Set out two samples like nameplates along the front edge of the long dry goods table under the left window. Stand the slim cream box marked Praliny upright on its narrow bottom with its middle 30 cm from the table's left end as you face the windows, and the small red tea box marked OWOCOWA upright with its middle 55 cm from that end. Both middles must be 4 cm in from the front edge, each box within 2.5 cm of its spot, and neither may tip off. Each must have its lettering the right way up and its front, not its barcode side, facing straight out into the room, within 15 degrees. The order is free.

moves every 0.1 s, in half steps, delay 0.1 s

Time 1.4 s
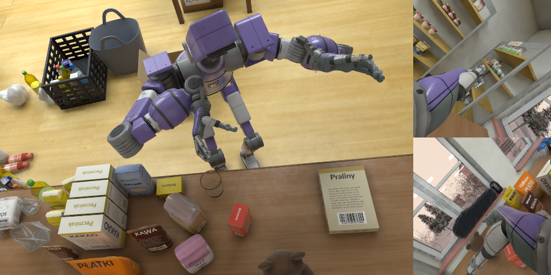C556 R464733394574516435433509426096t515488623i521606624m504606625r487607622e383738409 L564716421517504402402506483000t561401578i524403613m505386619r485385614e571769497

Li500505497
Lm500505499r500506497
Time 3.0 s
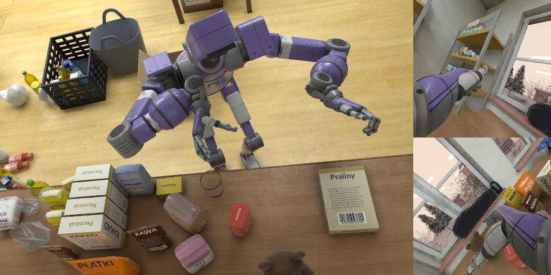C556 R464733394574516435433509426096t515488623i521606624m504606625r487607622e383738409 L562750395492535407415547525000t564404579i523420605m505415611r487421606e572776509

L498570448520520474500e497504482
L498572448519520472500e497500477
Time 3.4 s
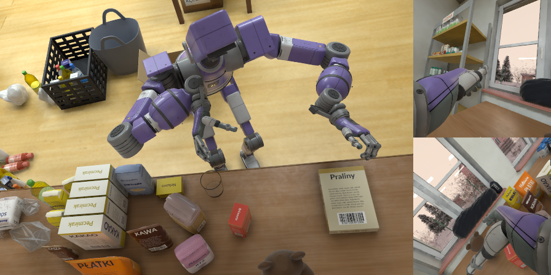C556 R464733394574516435433509426096t515488623i521606624m504606625r487607622e383738409 L561766384488550414431558543000t564404579i523419605m505415611r487421606e571778505

L497570445520520474500
L496570447521520473500
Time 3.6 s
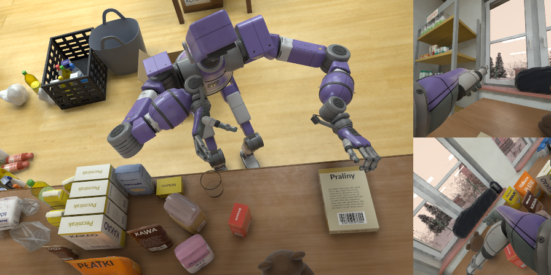C556 R464733394574516435433509426096t515488623i521606624m504606625r487607622e383738409 L561774378487557419440561553000t564404579i523420605m505415611r487421606e570778502

L495570449521520473500
L495570449520520474500
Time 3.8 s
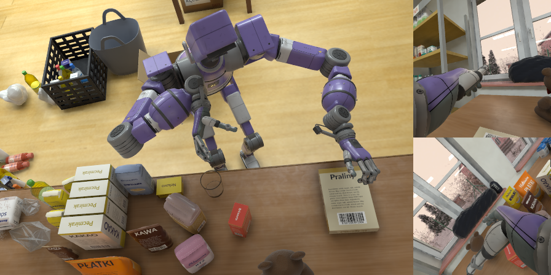C556 R464733394574516435433509426096t515488623i521606624m504606625r487607622e383738409 L561782373487564425451562562000t564404579i523419605m505415611r487421606e569778497

L496572447520520474500
L496572447521520473500e486466441
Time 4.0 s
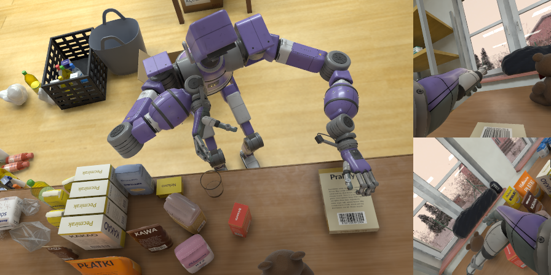C556 R464733394574516435433509426096t515488623i521606624m504606625r487607622e383738409 L560790367488571431462561569000t564404579i523419605m505415611r487421606e568776492

L495574449521520473500e482456432
L496570451520520474500
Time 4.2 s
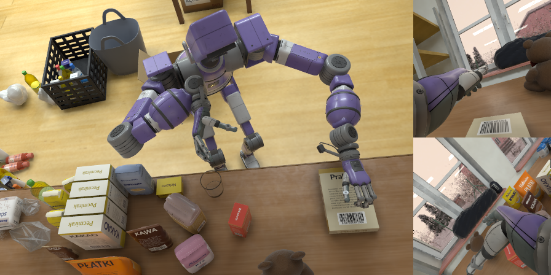C556 R464733394574516435433509426096t515488623i521606624m504606625r487607622e383738409 L560798362490577437474559576000t564404579i523420605m505415611r487421606e566773485

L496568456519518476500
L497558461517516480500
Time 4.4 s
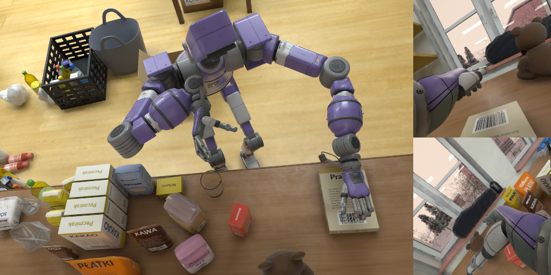C556 R464733394574516435433509426096t515488623i521606624m504606625r487607622e383738409 L559806357493582443485555582000t564404579i523419605m505415611r487421606e564768477

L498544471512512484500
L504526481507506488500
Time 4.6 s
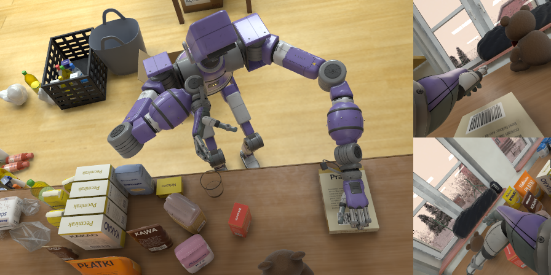C556 R464733394574516435433509426096t515488623i521606624m504606625r487607622e383738409 L559813352496586448495551586000t564404579i523420605m505415611r487421606e559762469

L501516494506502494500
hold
